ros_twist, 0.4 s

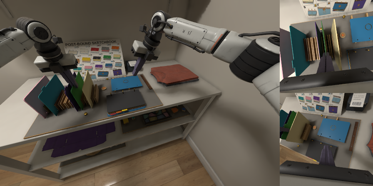R 626 -11 177, 20 40 -89, 37 -87 -31, 0. L 582 312 140, 20 5 -98, 23 -97 0, 1. Base. Camera 154 -6 438, 75 -5 -66, -7 -100 0

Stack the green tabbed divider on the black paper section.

right_twist: {linear: {x: 0.000, y: 0.000, z: 0.000}, angular: {x: 0.00, y: 0.00, z: 0.00}}
right_gripper: {position: 0.000}
left_twist: {linear: {x: 0.000, y: 0.000, z: 0.042}, angular: {x: 0.01, y: -0.04, z: 0.00}}
left_gripper: {position: 0.000}
cmd_vel: {linear: {x: 0.000, y: 0.000}, angular: {z: 0.000}}
